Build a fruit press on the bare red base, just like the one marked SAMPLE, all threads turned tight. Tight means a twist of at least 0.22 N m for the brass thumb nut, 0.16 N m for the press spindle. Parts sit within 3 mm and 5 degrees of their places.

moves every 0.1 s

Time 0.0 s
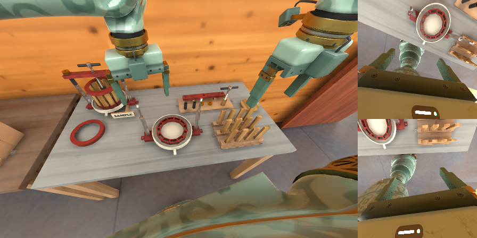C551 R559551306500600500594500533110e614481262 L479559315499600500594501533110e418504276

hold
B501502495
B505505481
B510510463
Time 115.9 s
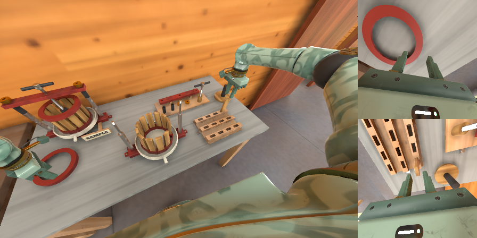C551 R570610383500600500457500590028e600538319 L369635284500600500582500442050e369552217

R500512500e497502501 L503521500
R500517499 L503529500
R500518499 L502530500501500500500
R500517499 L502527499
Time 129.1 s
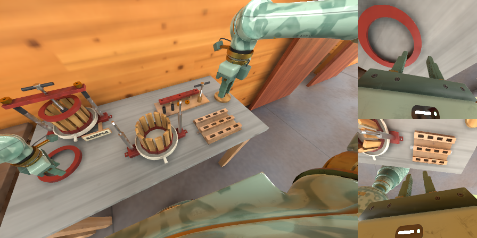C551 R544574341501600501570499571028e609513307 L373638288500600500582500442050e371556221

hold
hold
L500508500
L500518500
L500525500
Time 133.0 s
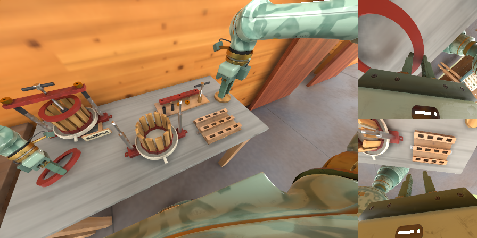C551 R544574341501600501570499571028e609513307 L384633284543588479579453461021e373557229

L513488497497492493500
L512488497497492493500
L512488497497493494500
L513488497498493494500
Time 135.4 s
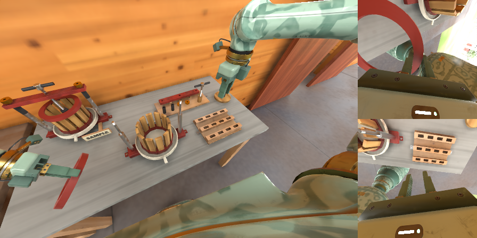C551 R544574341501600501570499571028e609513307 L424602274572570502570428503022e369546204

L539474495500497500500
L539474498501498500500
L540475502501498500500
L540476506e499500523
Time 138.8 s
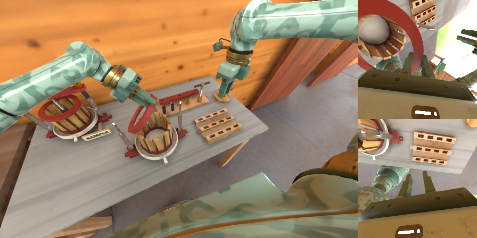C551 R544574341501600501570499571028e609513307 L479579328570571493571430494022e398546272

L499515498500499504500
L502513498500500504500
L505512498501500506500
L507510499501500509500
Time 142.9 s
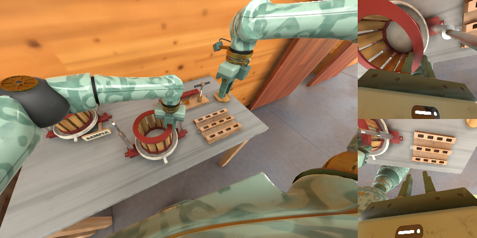C551 R544574341501600501570499571028e608513307 L493612326493600500599507491022e437538289

hold
L500500500
hold
hold
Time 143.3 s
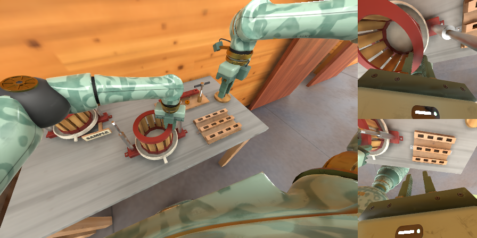C551 R544574341501600501570499571028e609513307 L493612326493600499599507491022e438538289

hold
hold
L499501499501500501514
hold
hold
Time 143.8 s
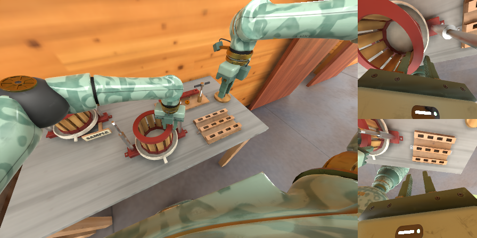C551 R544574341501600501570499571028e609513307 L492612326493600500599507491036e437538289

L501500500
L500495500500500500500
L500486500
L500476500500500499500e497482499
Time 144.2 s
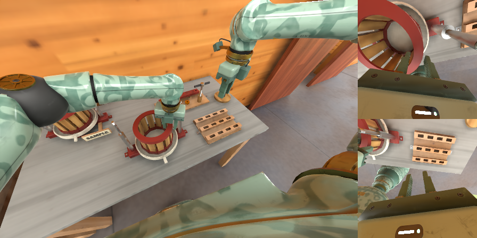C551 R544574341501600501570499571028e609513307 L492610326493600500599507491036e437536289

L501468499500500497500
L501460499500500495500
L501455500499500495500
L501456500499500496500
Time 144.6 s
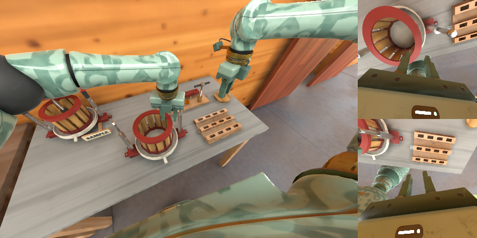C551 R544574341501600501570499571028e609513307 L493594326498600500600502491036e434526287

L501461499
L500468499
L500476500
L500486500
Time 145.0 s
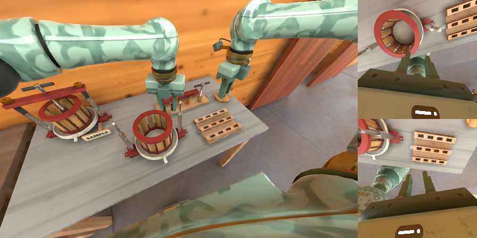C551 R544574341501600501570499571028e609513307 L493581326500600500600500491036e433518286

L500494500
hold
hold
B500498503
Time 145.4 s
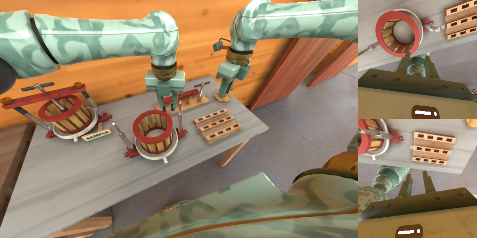C551 R544574341501600501570499571028e609513307 L493579326500600500600500491036e433518286

B500491513
B500481526
B501472539
B501465549
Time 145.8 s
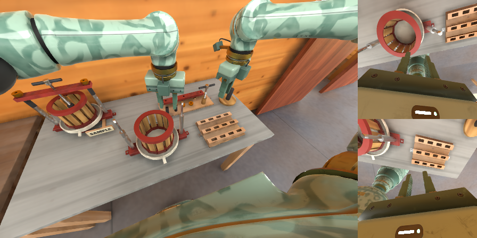C551 R544574341501600501570499571028e608513305 L493579326500600500600500491036e433518286

B501458558
B502453565
B503452567
B502452567
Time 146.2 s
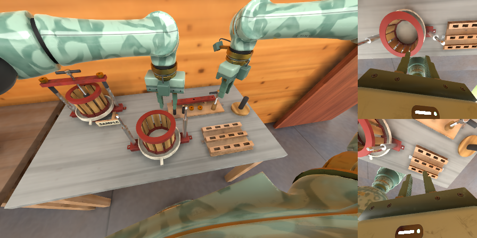C551 R544574341501600501570499571028e608513304 L493579326500600500600500491036e432518287

B502456562
B502460556
L499499499 B501467545
B500476533
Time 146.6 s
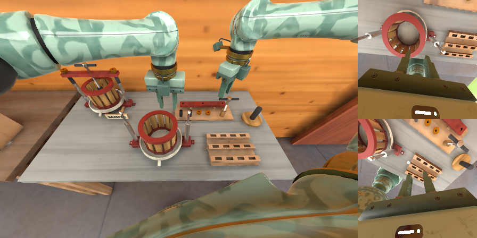C551 R544574341501600501570499571028e608513305 L493579326500600499600500491036e433518286

B500486520
hold
hold
hold
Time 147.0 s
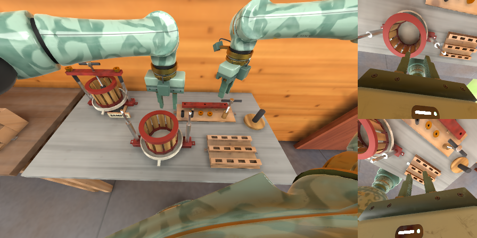C551 R545574341501600501570499571028e609513307 L493579326500600500600500491036e434518286

hold
R509504502500501500532 L490499498
R517508505500502500500e512514495 L477499495
R527512508500503500500e517522492 L464499492
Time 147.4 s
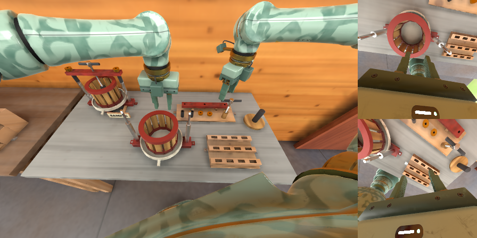C551 R549577342501600501571499570060e611515306 L487579325500600500600500491036e429517285

R536515511500504500500 L456499490
R542518513500504500500 L450499489
R545520514500505499500 L445498489
R545520514500505499500 L444498488
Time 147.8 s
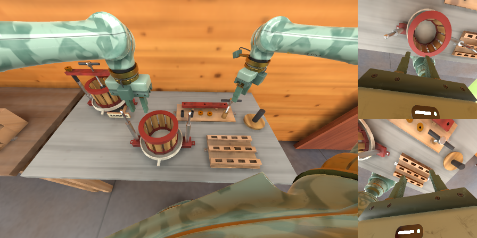C551 R567584348500600500576500565060e619524300 L465578320500600500600500491036e410517277

R546520515501505499500 L443499488
R547520515501505500500 L444499488
R547521515500505500500 L444498488
R547521515500505499500 L443498488
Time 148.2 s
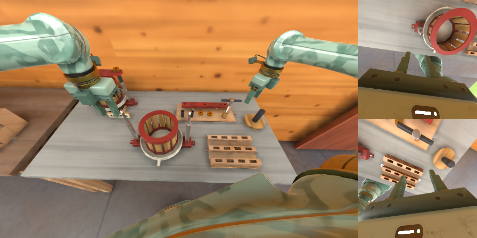C551 R586593355500600500580500560060e625531295 L442578315500600500600500491036e393518265

R545520515501505499500 L444499489
R546520515501505499500 L443499489
R546520515501505500500 L445499488
R546520515501505500500 L449499489
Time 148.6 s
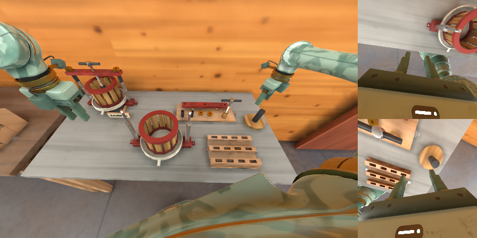C551 R605602362499600500584501553060e626535293 L419578311501600500600499491036e381521251

R544521514501504499500 L455499491
R537523512501503499500 L465499493
R527525510501503499500 L476499495
R515523506 L488499497
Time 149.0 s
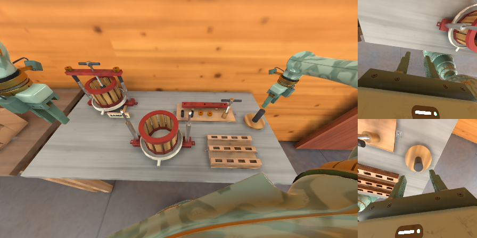C551 R619612367499600499587501549060e624536297 L406577308500600500600500491036e376523242

R505518503
R500510501
hold
hold
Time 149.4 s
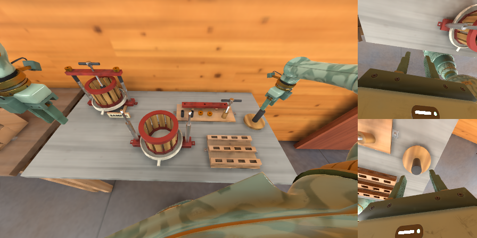C551 R619616367500600500587500549060e622538299 L405577308500600500600500491036e376523242

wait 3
R500500500
R499500501
hold
hold
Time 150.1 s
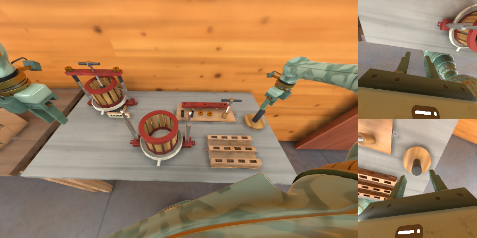C551 R619616368500600500587500549060e622538299 L406577308500600500600500491036e376523242

hold
R500509499
R500520499
R499527499
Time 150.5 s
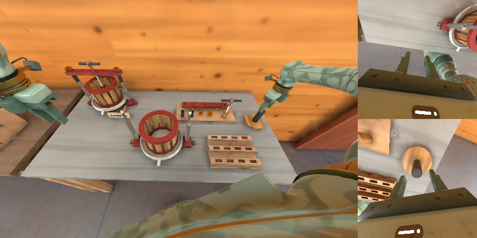C551 R619622368500600500587500549060e621539300 L406577308500600500600500491036e376523242

R499529500
R499526499
R499520499
R500510499
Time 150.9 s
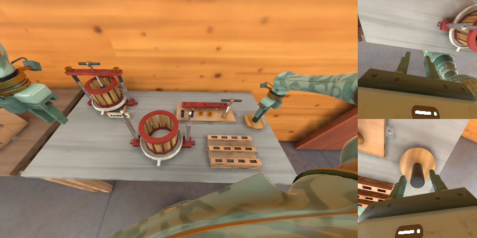C551 R618632368499600500587501549060e618543303 L406577308500600500600500491036e376523242

hold
hold
R500499500500500501460
R500500500500500501460
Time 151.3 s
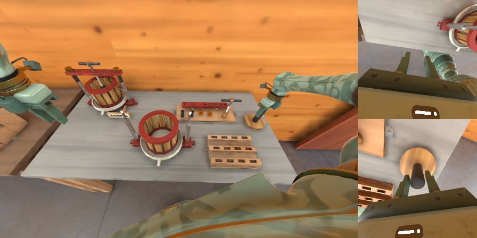C551 R618633368498600500587501549031e618543303 L405577308500600500600500491036e376523242

R500500500500500500460
hold
hold
hold
R500489500
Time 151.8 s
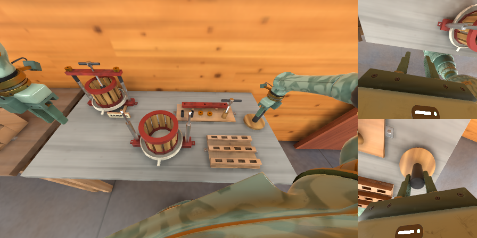C551 R618632368499600500587501549031e618543303 L405577308500600500600500491036e376523242

R500477500
R500463500
R500453499
R500446499
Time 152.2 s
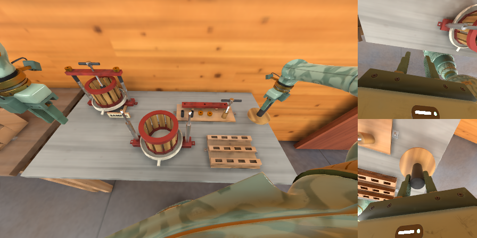C551 R618616368499600500587500549031e622539299 L405577308500600500600500491036e376523242

R500443500
R499442500
R495444500
R485447498
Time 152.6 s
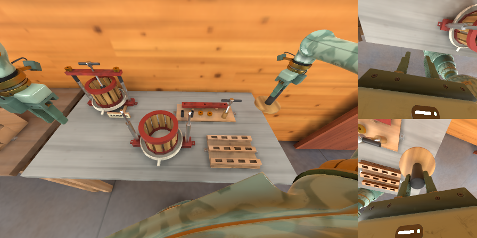C551 R617592367500600501587500549031e625535295 L405577308500600500600500491036e375523242

R473453496e500488499
R459467495
R449481494
R444493493
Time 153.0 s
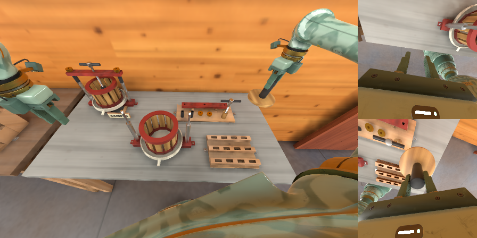C551 R600581365501600501587499549031e624532295 L405578308500600500600500491036e376524242

R442497493
R442498493
R442498492
R442499492e481484518
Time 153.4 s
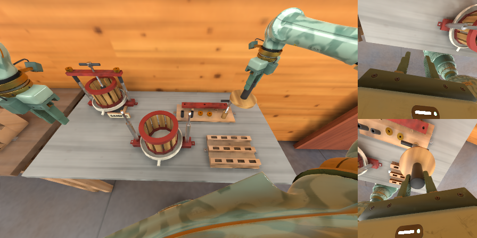C551 R576581361501600501587499549031e620529301 L405578308500600500600500491036e375524242

R442499492
R443498492
R442499492
R443499492
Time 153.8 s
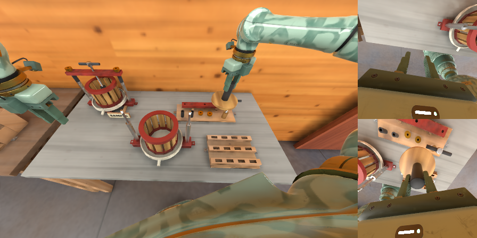C551 R553580358501600501587499549031e610523310 L405577308500600500600500491036e376523242

R443499492
R443499492
R442498492
R442498493e456489519
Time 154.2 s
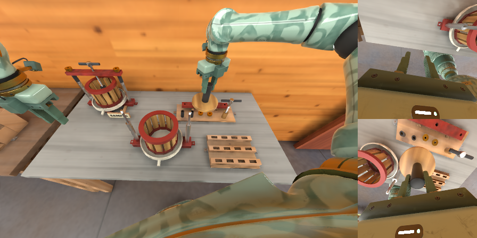C551 R529580354501600501587499549031e595518319 L405578308500600500600500491036e376523242

R443499492e455489516
R443499490e455491513
R444499486e456493510
R446499481
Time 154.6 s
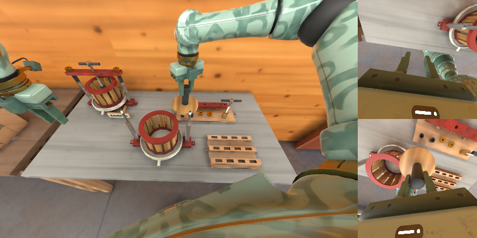C551 R506581349501600501587498549031e575514324 L405577308500600500600500491036e376523242

R449498475
R452499468
R456499464
R462499464
